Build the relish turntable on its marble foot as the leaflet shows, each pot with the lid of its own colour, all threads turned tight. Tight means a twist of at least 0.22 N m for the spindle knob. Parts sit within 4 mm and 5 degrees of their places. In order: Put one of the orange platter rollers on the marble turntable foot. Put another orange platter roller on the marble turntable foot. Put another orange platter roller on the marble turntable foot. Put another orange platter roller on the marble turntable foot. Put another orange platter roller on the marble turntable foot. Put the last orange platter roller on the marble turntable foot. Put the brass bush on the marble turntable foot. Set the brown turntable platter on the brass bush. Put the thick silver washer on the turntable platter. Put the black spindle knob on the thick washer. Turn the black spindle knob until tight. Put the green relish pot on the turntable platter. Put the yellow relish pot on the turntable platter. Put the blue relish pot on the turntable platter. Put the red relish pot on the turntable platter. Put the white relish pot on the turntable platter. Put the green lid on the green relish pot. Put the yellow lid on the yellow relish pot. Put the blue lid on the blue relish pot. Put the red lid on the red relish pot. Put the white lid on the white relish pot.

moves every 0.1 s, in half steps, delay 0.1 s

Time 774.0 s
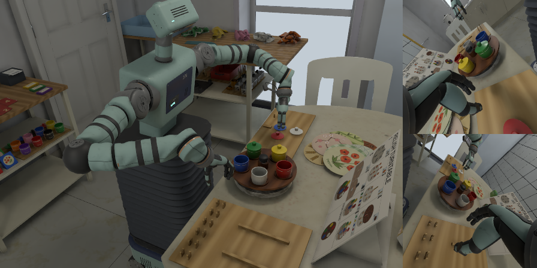C532 R502676458500600500586500550052t513507605i520572605m505572605e411632438 L573694567500600499510501599029t512481605i521440605m505440606e553647656

L521526600501492498500
L519528599503490500500
L518532593502490501500
L517538585500492500500
L511538560
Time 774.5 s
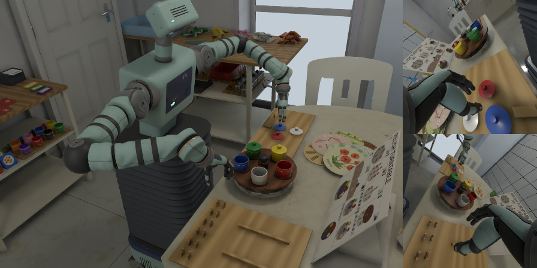C532 R502676458500600500586500550052t513507605i520572605m505572605e411632438 L579703593500600499501501600029t512481605i521440605m505440606e540639671

L505534534503496500500
L502520514
hold
L497496500500500500500
hold
